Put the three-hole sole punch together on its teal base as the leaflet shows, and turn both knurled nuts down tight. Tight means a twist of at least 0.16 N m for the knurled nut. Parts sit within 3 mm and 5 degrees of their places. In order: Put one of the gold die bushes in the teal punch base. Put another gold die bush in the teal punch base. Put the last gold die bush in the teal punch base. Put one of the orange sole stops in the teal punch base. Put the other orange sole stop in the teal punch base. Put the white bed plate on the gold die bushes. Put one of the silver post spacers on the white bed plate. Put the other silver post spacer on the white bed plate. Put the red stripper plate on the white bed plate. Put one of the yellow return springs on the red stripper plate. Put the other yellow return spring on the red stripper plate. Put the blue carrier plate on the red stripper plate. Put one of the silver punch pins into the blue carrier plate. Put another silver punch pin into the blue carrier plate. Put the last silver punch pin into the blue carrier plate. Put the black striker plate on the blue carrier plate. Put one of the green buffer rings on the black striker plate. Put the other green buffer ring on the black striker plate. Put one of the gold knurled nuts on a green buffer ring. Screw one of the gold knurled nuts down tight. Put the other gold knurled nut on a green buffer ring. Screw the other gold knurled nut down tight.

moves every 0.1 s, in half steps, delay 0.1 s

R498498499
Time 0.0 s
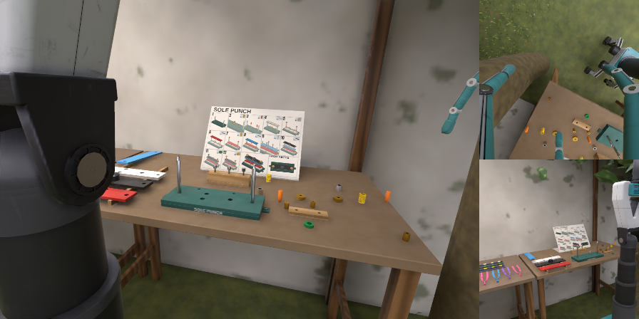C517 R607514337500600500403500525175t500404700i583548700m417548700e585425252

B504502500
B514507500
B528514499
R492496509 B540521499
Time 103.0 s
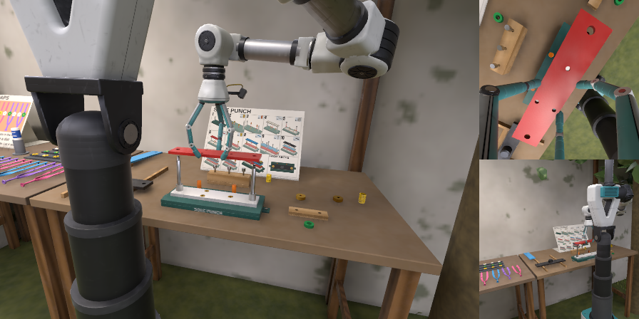C517 R485546415500600500477500403071t500456699i533522699m464522699e568477386

R498510496
R498512496
R497512498
R497510498
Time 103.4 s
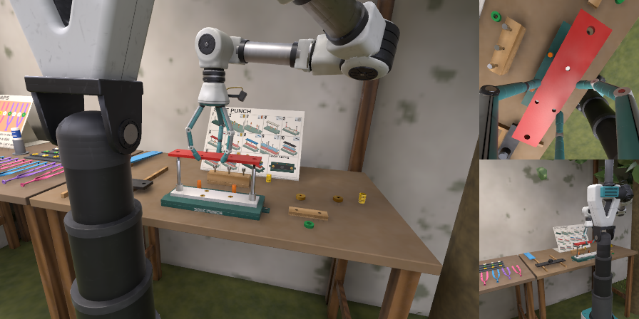C517 R485548415500600500477500403071t500457699i533522699m463522699e568478386

R497510498
R497510498
R498510499
R498510499
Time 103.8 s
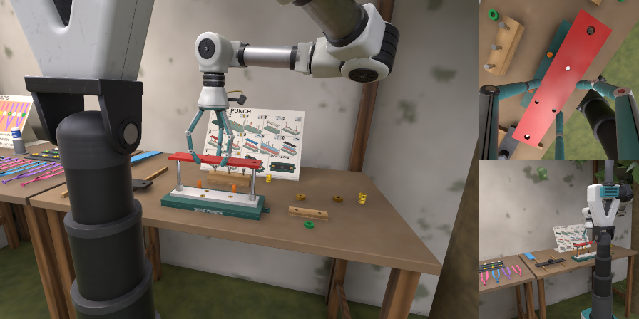C517 R485550415500600500477500403071t500457699i533522699m463522699e568479385

R498510499
R497510498
R497510498
hold
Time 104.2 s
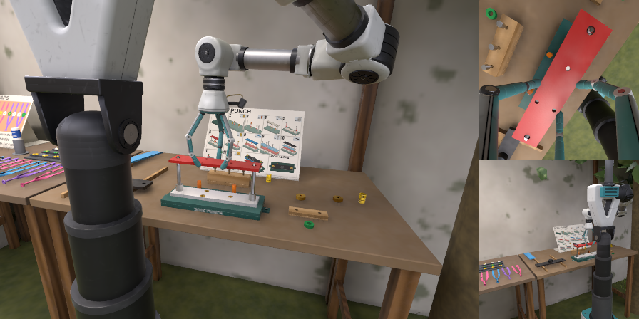C517 R485553415500600500477500403071t500457699i533522699m463522699e568480385

hold
hold
hold
R498520499e505500492
R498544499e503510488
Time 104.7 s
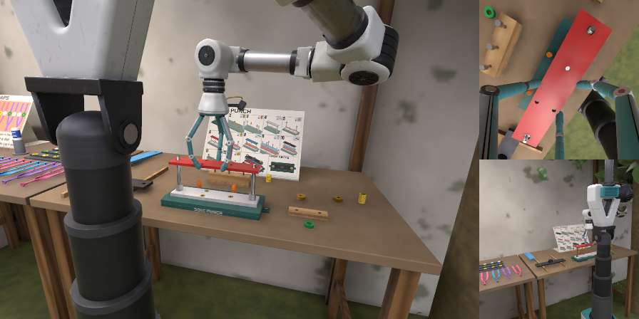C517 R485554415500600500477500403071t500456699i533522699m463522699e568481384

R498570499e499522483
R497578498e496528481
R497574498e497526482
R497560498500500500500t501514498i497492499m500494500
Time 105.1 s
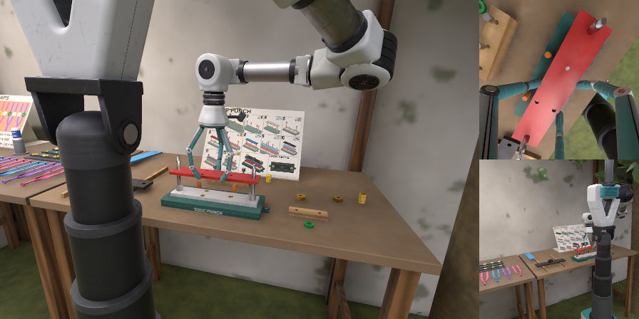C517 R485564415500600500477500403071t500457699i533522699m463522699e567484383

R497538498t500505500i499497500m500498500
Rt500499500i501500500m499500500
Rt500499500i502500500m499500500
Rt500499500i502500500m497501500
